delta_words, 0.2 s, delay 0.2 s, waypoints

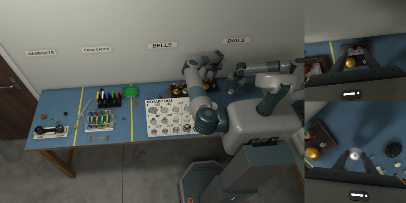R 606 1345 1047, 0 100 -1, 81 0 -59, 57. L 453 1333 1197, -2 99 13, 99 0 11, 65. Base. Camera 1421, -2 81 58, 100 2 0

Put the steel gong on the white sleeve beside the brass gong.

R right 1 tipaway 0 close 10 L down 20 tipaway 0 close 10 B500500500
